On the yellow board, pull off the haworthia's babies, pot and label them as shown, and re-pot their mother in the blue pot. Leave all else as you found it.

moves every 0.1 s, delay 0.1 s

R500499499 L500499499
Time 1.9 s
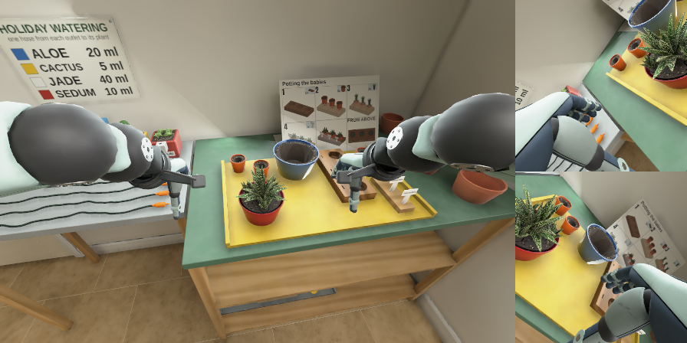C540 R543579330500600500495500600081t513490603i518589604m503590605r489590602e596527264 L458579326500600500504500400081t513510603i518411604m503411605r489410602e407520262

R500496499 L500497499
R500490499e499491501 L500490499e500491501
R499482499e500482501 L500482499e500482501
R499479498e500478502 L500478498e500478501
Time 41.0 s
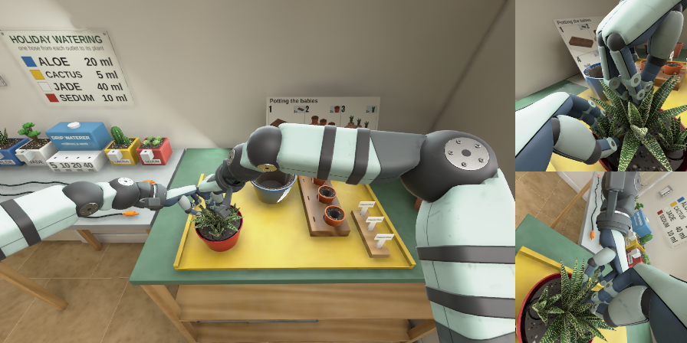C540 R471601338502600505413499550000t512538603i518538604m505539605r492536547e555541300 L462612342563574477456509411012t513473604i520447604m505450604r492466552e384562273

Lt502483494i500503500m500505499r500500498
Lr500500498
Lt501483494i500505499r500499498
L502500500r500499498
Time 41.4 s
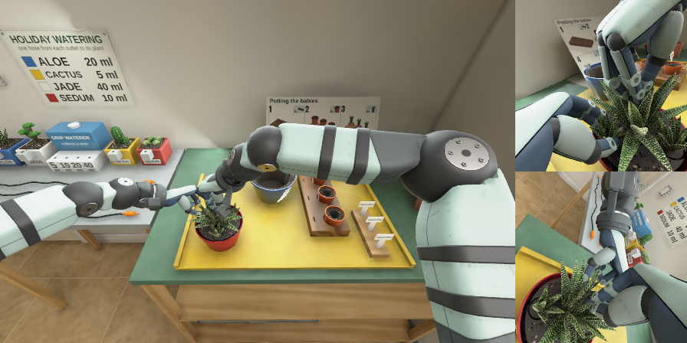C540 R471601338502600505413499550000t512538603i518538604m505539605r492536547e555541300 L462612342563574477456509411013t513473604i520445605m505450604r492466549e384562273

hold
hold
Lt502481493i499507498m500506498r500499499
Lt502478491i499508497m500507497
L501499500t502476489i499509497m499508496
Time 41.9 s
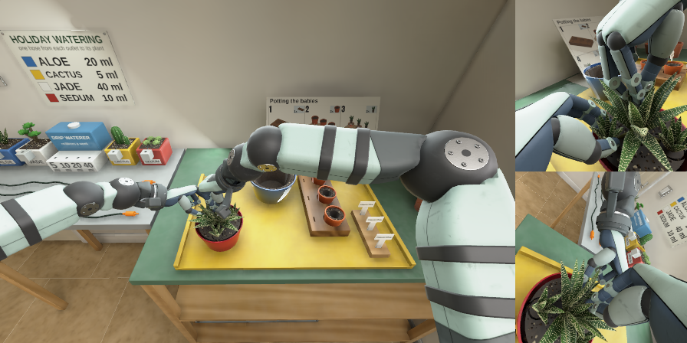C540 R471601338502600505413499550000t512538603i518538604m505539604r492536547e555541300 L462612343563574477456509411013t513473604i520446604m505450604r492465547e384562273

L501494500t502476490m499508497
L501487500
L498477501
L495472505500499500500t503483494i499503500m500506499e501493498
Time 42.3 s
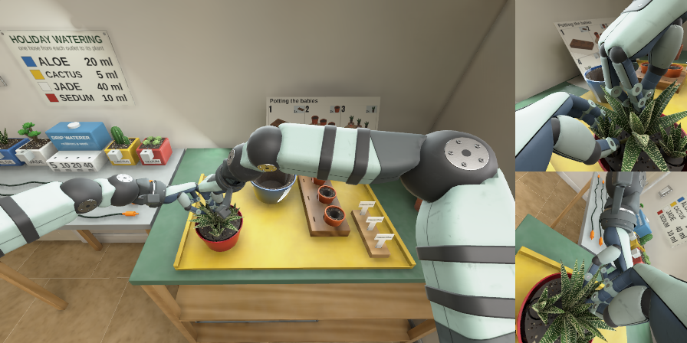C540 R471601338502600505413499550000t512538603i518538604m505539604r492536547e555541300 L462609343563574477456509411012t512473604i520447604m505450604r492464547e384561272

L497472521e510492510
L500476534e520493523
R502500499 L503485527i500506499e518494520
R502496499t503516493i498492496m499492495 L504495513
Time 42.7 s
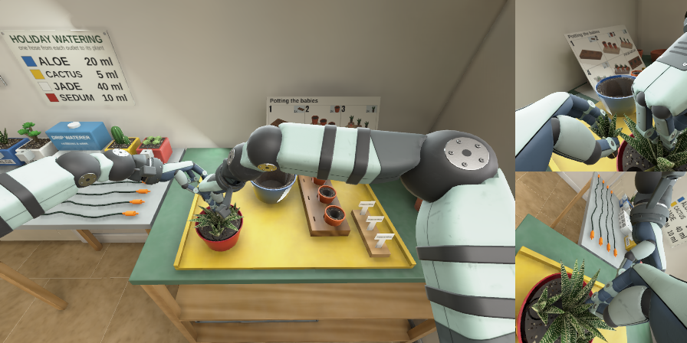C540 R471601338502600505413499550000t512538603i518538604m505539604r492536547e555541300 L461598353563574477457509410013t513473604i519445605m505450604r492464547e388558276

R502492498t501505498i500497499m500497499 L511498525
R501486498t500499500i499500500m500501500 L523499544
R502479500t500498500i499503501m500503500r500499501 L540500548
R504472500t500498501i500502501m500502500r500497509 L552500539t502480493i499507498m499506498
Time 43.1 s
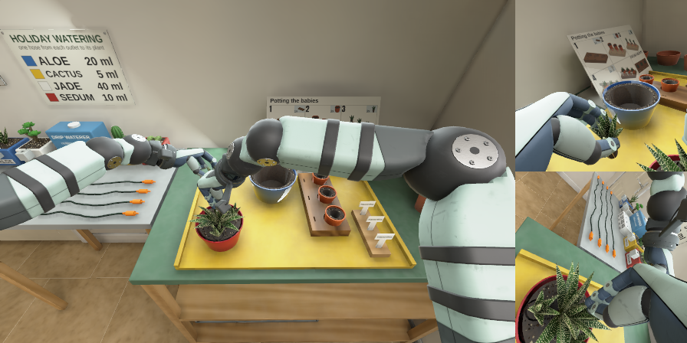C540 R471597338503600504413500550000t512536603i519540605m505540605r492536547e555539299 L467597366563574477456509410013t513473604i520446605m505450604r492464547e399557286

R511465493i501500500m500500499 L561499524t503478491i499508497m499507497
R521462485t501502499m500498499r500499505 L565499512t503476490i499509497m499509496
R532462479t501501499i500498499r500501499 L567498504
R541464476r500500498e537488481 L568499501501500500500
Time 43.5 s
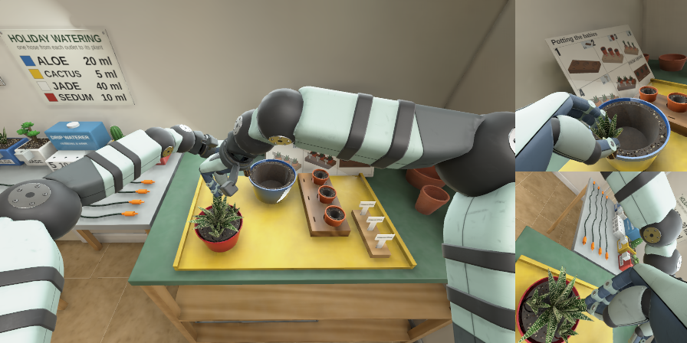C540 R477582334502600505413500550000t513537603i520541605m505541605r492533555e558532293 L493597376563574476456509410012t512473604i519447604m505450604r492464547e420558298

R547472473m500499500r500500498e544494480 L569499501t503479492i500505499m500507498
R551481471r500501498e547499479 L568500500t503483494i500503500m500505499
R552487469i499499500r500501498e549504476 L567501495t503481493i500504499m500505498
R552489468m499500500e548508473 L564502486t503479491i499507498m500507497
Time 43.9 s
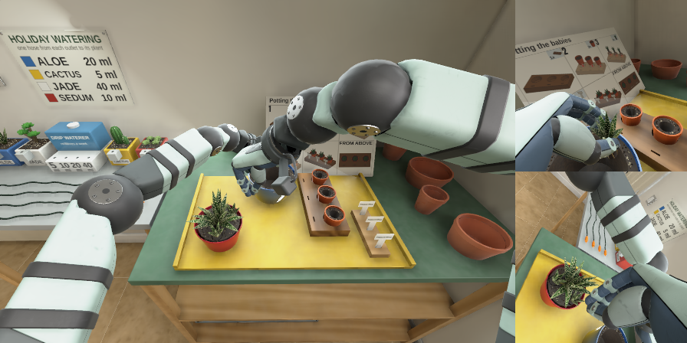C540 R496572322502600505413499550000t513536603i520541605m505541605r492534552e576529284 L521598376563574476456509411013t512473604i520446605m505450604r492464547e441560302

R549488470e542509473 L557504473t503481493i499507498m500506498
R543486472t501500500e536509473 L549506461t503483494i499505499m500505499
R533488478t501500500e525508478 L537508451
R522491485 L526509448m499506498
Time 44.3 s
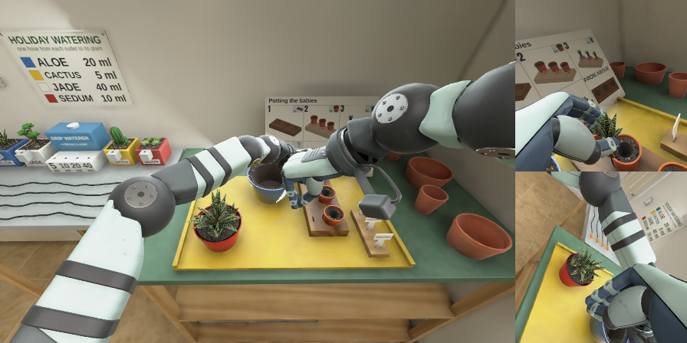C540 R516567310502600505413499550000t513536603i520541605m504541605r492535551e595532272 L544600364563574477456509411013t512473604i519446605m505449604r492464547e453560302

R510494493 L517507458t503482493i500506498e492498500
L511505469e497500501
Ri500499500 L505503483t503483494e500501501
R499500499 L501500494i500505499e500501500
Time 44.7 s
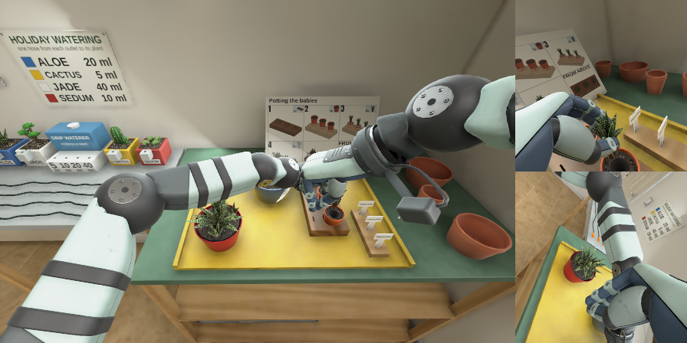C540 R521565308502600504413500549000t513536603i520541605m504541605r492535551e599534268 L552603348563574477456509410013t512473604i519446604m505450604r492464547e449559302

hold
hold
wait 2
R498500499 L498499499
L497499498
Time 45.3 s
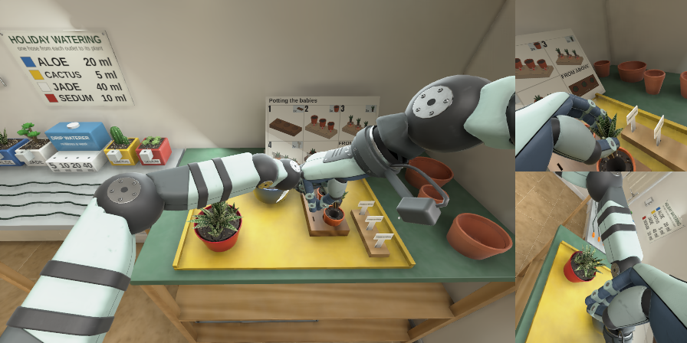C540 R521565308502600504413500549000t513536603i520541605m504541605r492535551e599534268 L552603347563574477456509411013t513473604i520446604m505450604r492464547e449559302

hold
R498499499t500500499m501499499
hold
hold
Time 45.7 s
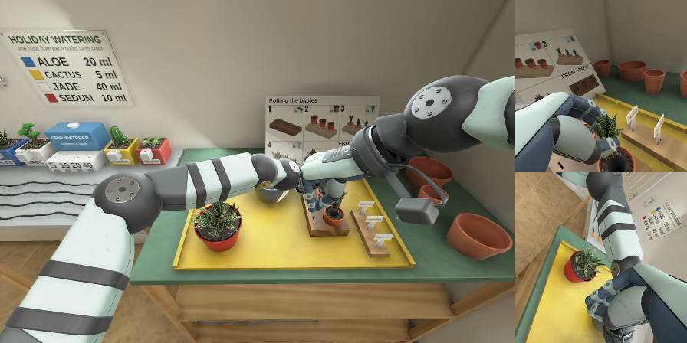C540 R520565308502600504413500549000t512536603i520541605m504541605r492535551e599533268 L551603347563574477456509411013t513473604i520446604m505450604r492464547e449558302

L500509496499500501500
L501519494497500502500
Ri501501500 L500522495
Rt501500500 L499519498
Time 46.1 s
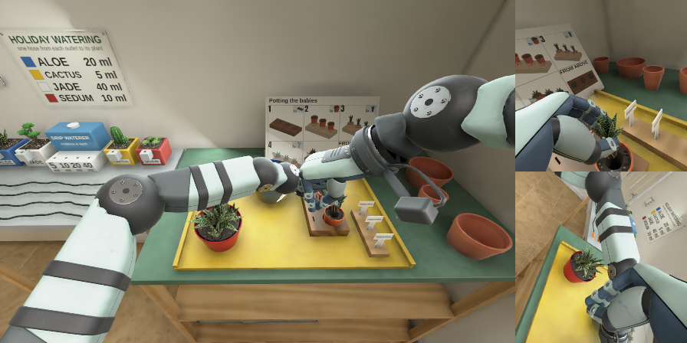C540 R520565308502600504413500549000t512535602i520541605m505540604r492535551e599533268 L552606346562574476456508410013t513473604i520446604m505450604r492464547e450560302

L499518498i499505499m500505499
L499516498t502487495i499504499m500504499
L499510499t501495499i500501500m500501500
Lt500501500i501500500m499500500
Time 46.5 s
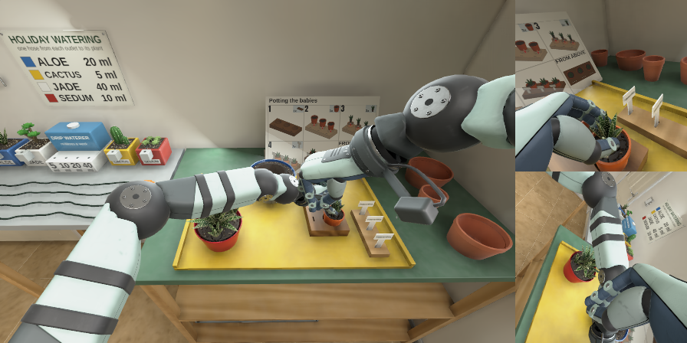C540 R520565308502600504413500549000t513534603i520540605m505540604r492535551e599533268 L552615346562574475456506410013t513473604i519446604m505449604r492464547e450564303

L499499499i500499500m500499500
Lt500501500i500499500
Li500499500m500498500
L499498499i500498500m500498500
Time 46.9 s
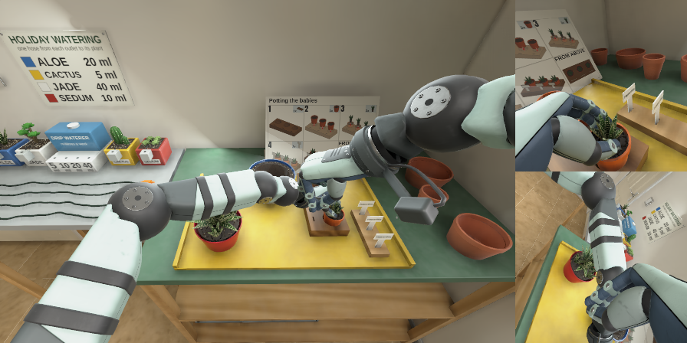C540 R520565308502600504413500549000t513534603i520540605m505540604r492535551e599533268 L552616346562574475456506410016t512476604i520444605m505449604r492464547e450565303

L499496499t501505499i500495500m500493500r500500501
Rt500500499 L499494499t501503500i500498500m500495501r500501503
L499495499t500505500i500495500m500494501
Lt500506501i500493501m500493501r500501504
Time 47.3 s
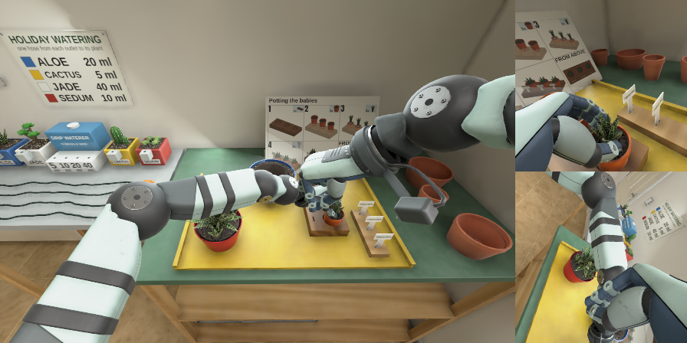C540 R520565308502600504413500549000t513534602i520540605m505540604r492535551e599533268 L552615346562574475456506410024t513479604i520441605m505443604r492465548e450564303

Li500494500r500501504
Rt500501500m500501500 Lt500504500i500498500r500501504
L499499498r500501503
Li500502500r500500502
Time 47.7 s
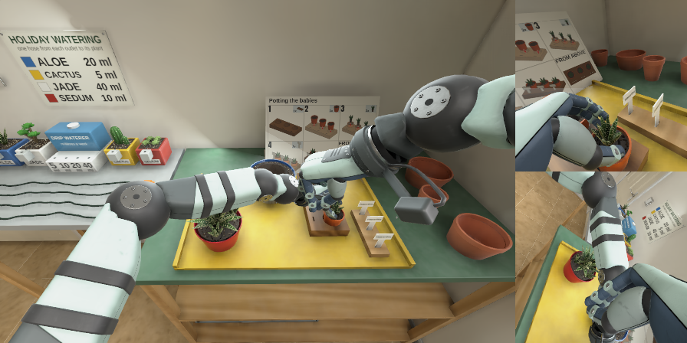C540 R520565308502600504413500549000t513534602i520539605m505540604r492535551e599533268 L552614346562574475456506410036t513484605i520435605m505437605r492466553e450564303

hold
hold
L487494506t500503500i500497500m500497500
Rm500499500 L476488513t500498500i500501500m500502500
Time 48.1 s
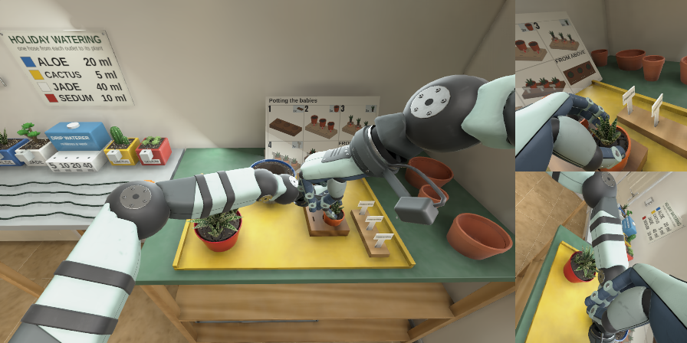C540 R520565308502600504413500549000t512534602i520539605m505541604r492535551e599533268 L552614346562574475456506410036t512485604i520437605m505436605r492466555e450564303

L469478519501501501500t500495500i500504500m500505500
R497501500500501500500m500500501 L470469523501502502500i500504500m500505500
R494507505498504503500t500495501i502508502m500506501r500500501 L470459527503504504500t500496500i500504500m500505500
R489514513495507507500t500486502i502517503m500516502r500499503 L467454528505506505500t500496500i500504500m500505500
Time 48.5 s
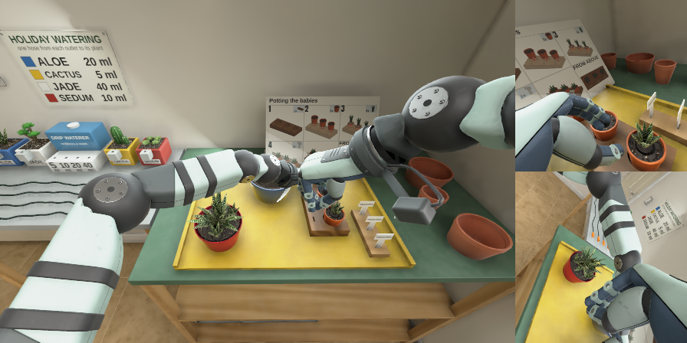C540 R520565309502600504414500551000t512534602i520540605m505540605r492535551e599533268 L540604355560576475454506411029t512481604i520439605m505440605r492466555e444559302

R482522522493511511500t500480501i502523501m500522501r500499504 L457459521508510508500m500505500
R476528529492514514500i501520500m500518500 L446468511511514512500t500496500i500504500m500505500
R473531531491515516500t500491500i499510498m500510499r500500502 L439479500513516514500t500496500i500504500m500505500
R474531530490515516500i499506498 L437489491514517515500t500496500i500504500m500505500e470479487
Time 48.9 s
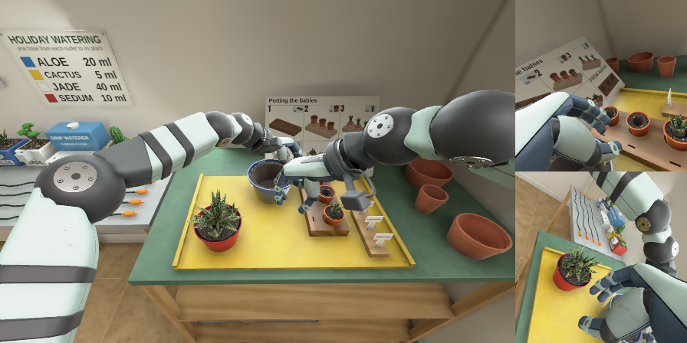C540 R511576319485599494424492565033t512516603i522561607m505562606r492534555e598538275 L520589363544587477439510421020t513477604i520444605m505446605r492466555e440548298

R475531530490516516500 L437495486514518516500t500496500i500504500m500505500
R474532531490516516500 L437497483514519517500t500496500i500504500m500505500
R474532531490516516500i499500500 L440499477513518516500t500496500i500504500m500505500
R474533531491516516500t500501500e488532526 L442499470513517515500t500496500i500504500m500505500
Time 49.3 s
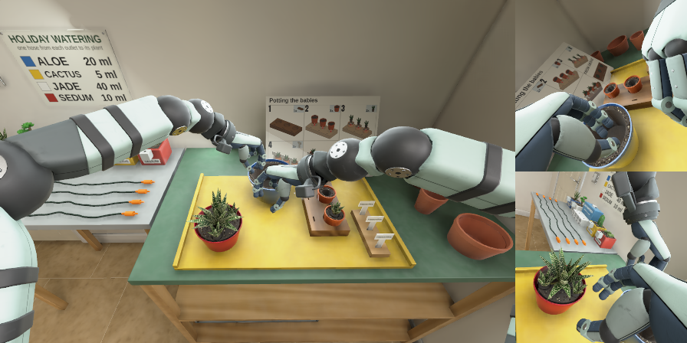C540 R500589332460591486443488582038t512514604i521564605m505564605r492534555e596548285 L493587358518598489419509442010t513473604i520449605m505452605r492466555e426538291

R476531529491515515500t500501501 L451499461511515513500t500496500i500504500m500505500
R478528526492514514500 L462499454509512511500t500495500i500504500
R483522520494511512500 L476500457506508508500t500495500i500504500
R488514513496508508500 L488499468503504504500t500495500i500505500e483495480
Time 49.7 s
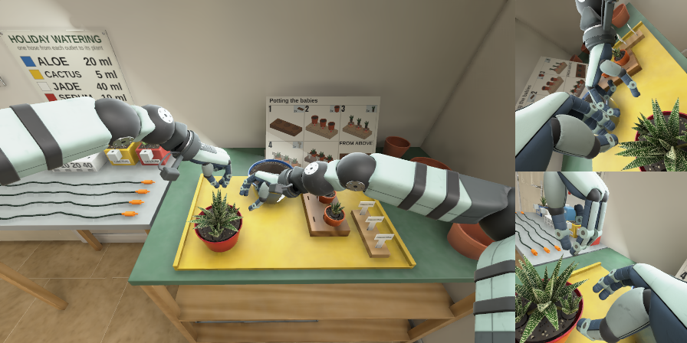C540 R490601345439578485464490593037t512514605i520564605m505564605r492534555e591560295 L473588342500600503408502460000t513468605i520453605m505458606r492466555e412528276

R494507507 L496500482501502502500t500498499i500502500m500501499
R498503503 L499500494t500492498i499503499m500504498
Lt501484494i498507497m499508496r500500498
R501499499 Lt502483493i498508497m499508496
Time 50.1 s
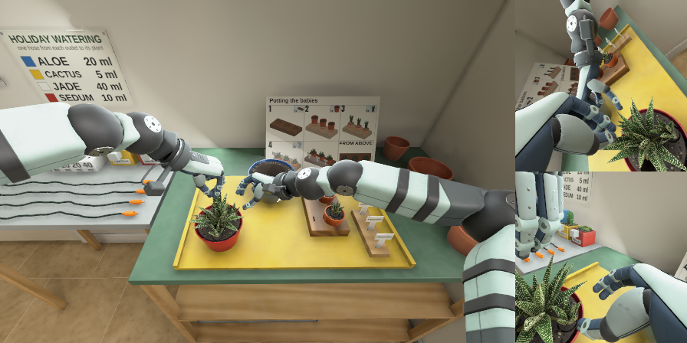C540 R488604348435575486469491595037t512515605i520564605m505564605r492534555e588564297 L471588336498600505407500463000t513464604i520457605m505458605r492466555e407526270

Lt501493497i499503499m500504498r500500497
Lt500499500i500501500m501500500
Lr500500498
R501498499 L501499499t500499499r500500498
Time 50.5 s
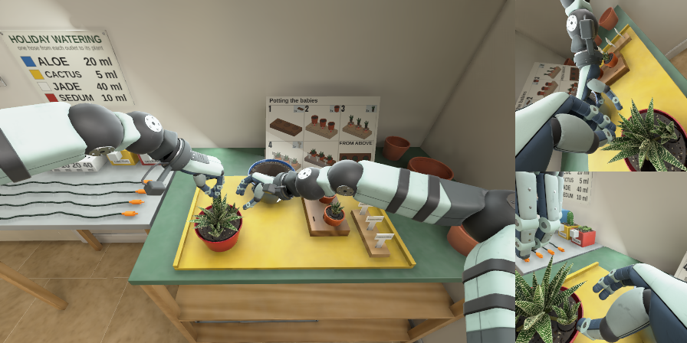C540 R488604348435575486469491595037t512515605i520564605m505564605r492534555e588564297 L471588336498600505407500463000t513463604i520456606m505460605r492466552e407526270

Lr500499498
R501499498 Lr500499499
hold
Lr500500501
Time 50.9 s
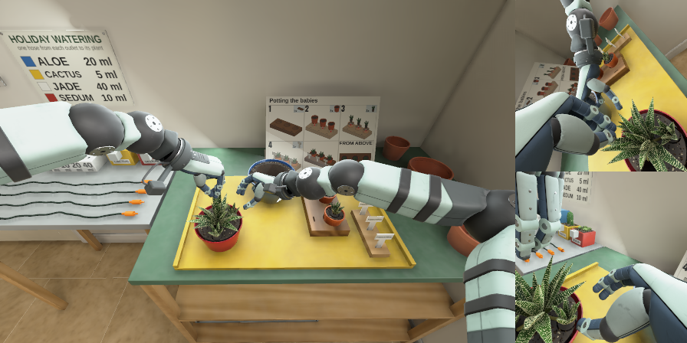C540 R488604348435575486469490595037t512515605i520564605m505564605r492534555e589564297 L471587336498600505407500463000t514463604i520456606m505459605r492465550e407526270

L500505499i499502499
L500514499t499497500
R496503497500500501500 L500521499
R490510492499501501500 L501523499
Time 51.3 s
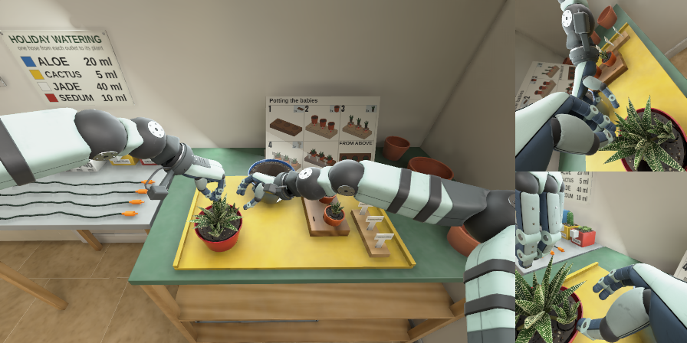C540 R488604348435575486469490595037t512515605i520564605m505564605r492534555e589564297 L471591336498600505407500463000t513464604i520456605m505459605r492465551e407527271

R486515489 L501520499t500497499
R486513489 L500516498
R488511491 L500512498
R490509492 L500510498
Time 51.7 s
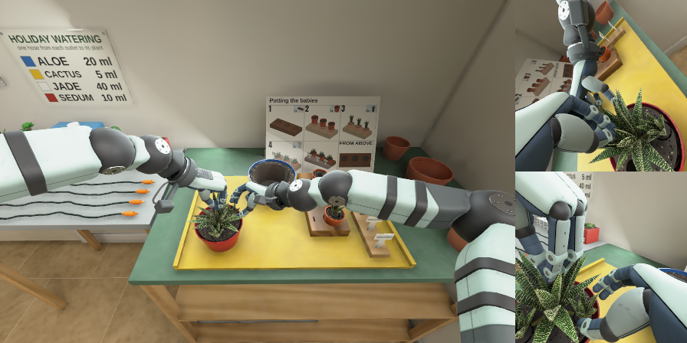C540 R483610344434574486470491595037t512515605i520564605m505564605r492534555e586566299 L472599336498600505407500463000t513463604i520456605m505459605r492465551e406530273

R493507494 L500506499m500503499
hold
R499500498 Lt500494497i499504498m500505498
Lt501484493i498509496m499509495
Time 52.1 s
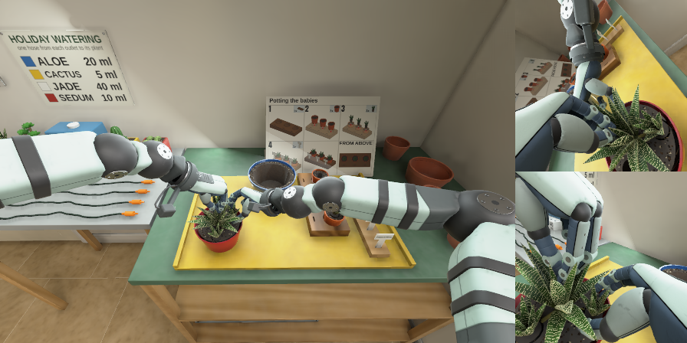C540 R480612342434574486470491595037t512515605i520564605m505564605r492534555e584567300 L472601336498600505407500463000t514463604i520456605m505459605r492465551e406531274

R500499499t500504500i500497500m500497500 Lt502477488i497512495m499513493r500500498
Rt500505500i500495500m500495500 Lm498512493
Rt500505500i500495500m500495500 L500500498i497511495
Rt500505500i500495500m500495500 Lr500499498
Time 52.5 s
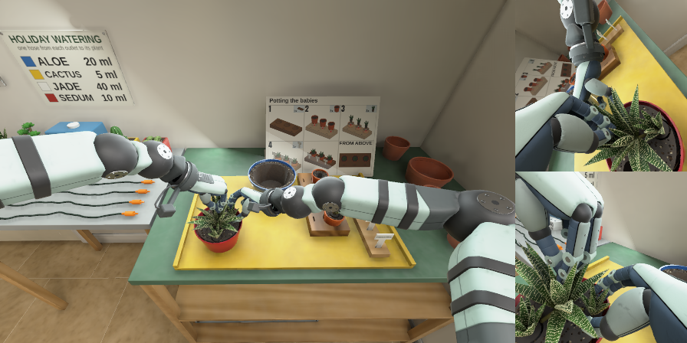C540 R480612342434574486470491595030t513518605i520560605m505561605r492534555e584567300 L472601336498600505407500463000t512460603i519457605m505462605r492465549e406531274

Rt500505500i500495500m500495500
Rt500505500i500495500m500495500
Rt500505500i500495500m500495500 Lr500499499
Rt500500499i500499500m500495500
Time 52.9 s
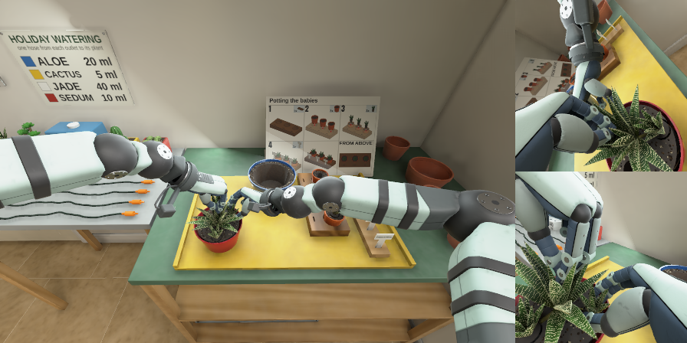C540 R480612342434574486470491595020t513523605i520555605m505555605r492534555e584567300 L472601336498600505407500463000t513460603i520458605m505462605r492464548e406531274

Rm500495500
Rm500495500
Rm500495500
Rt501506499i500496499m500498499
Rt501516496i499492498m500494496r500500498
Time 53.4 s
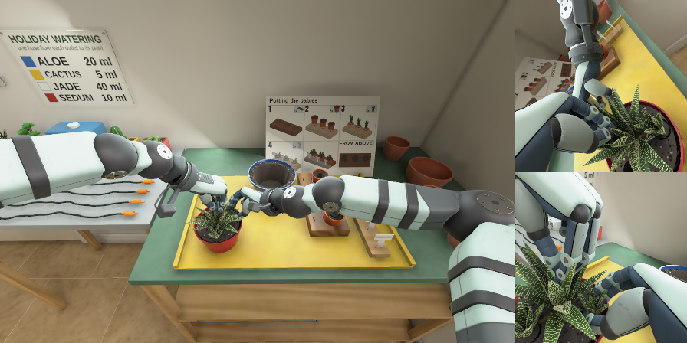C540 R480612342434574486470491595017t513522604i520554605m505550606r492534555e584567300 L472601336498600505407500463000t513460603i520458605m505461605r492464547e406531274

Rt502525492i498488496m499489494 Lt502483492i498509496m499509495
Rt502525491i498488496m499488493r500500497 Lt502485493i498508496m499508495
Ri498488496m499486493 Lt501490496i498505498m499506497
Rr500500498 Lt502488494i498506497m499507496
Rr500500498 L500500499t502487494i498507497m500507496
Rr500500498 Lt502489495i498507497m500506497
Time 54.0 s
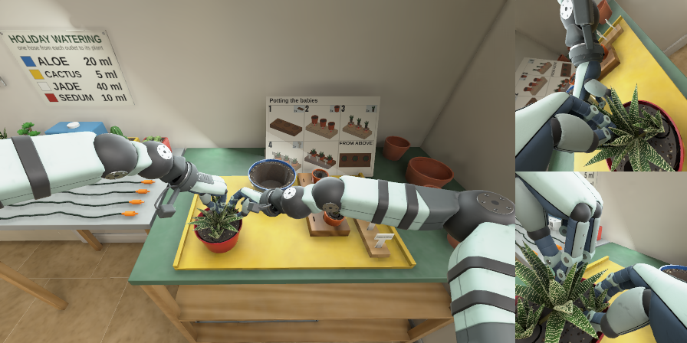C540 R480612342434574487470491595014t513525604i519552605m506550605r492534552e584567300 L472602336498600505407500463000t514460603i520457605m505462604r492464547e406530274

Lt500488494i497508497m499507496
R500496499r500500498 Lt501486493i497509496
R500490499 Lt501484492i497510496m499508495
R502481500 Lt503483491i497511495m500508495
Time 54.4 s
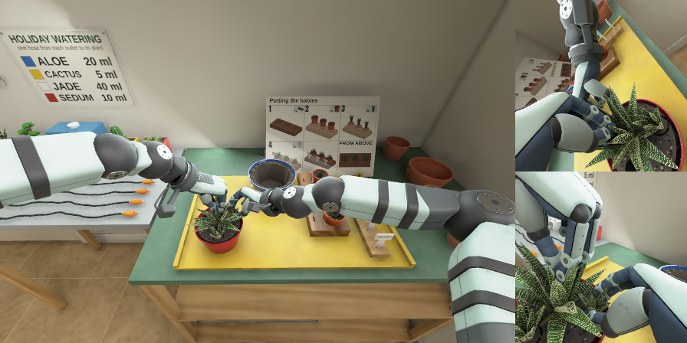C540 R480611342434574487470491595011t512527604i519551605m506550605r492534550e584567300 L472602336498600505407500463000t513459602i520457605m504464604r492464547e406531274

R505475502500500500500t502519493i499491497m498487494r500501498 Lt502485492i497510495m500507495
R515472509t502515495i500493498m499489495 Lt501489495i497508497m500505497
R530474518500501500500m499490496e516494489
R543480526500502500500m500491496r500501499e522500486
